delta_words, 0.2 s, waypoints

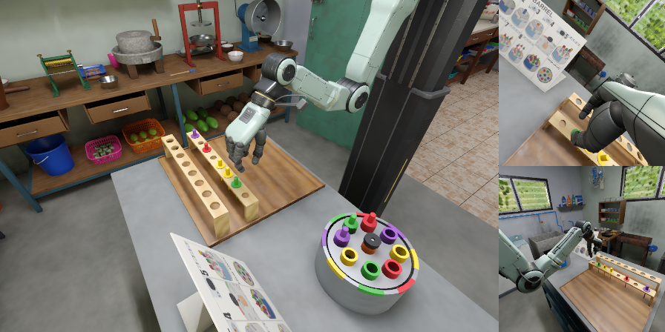R -5 458 545, 1 100 0, -76 1 -65, 16, tips 20 31 149, 20 81 150, 8 52 89, -13 48 79. Camera 648, 0 65 76, 100 0 0

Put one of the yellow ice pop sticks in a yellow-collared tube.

R left 37 down 9 away 33 tipaway 0 close 1t500500500i500500500m500501500r500500500
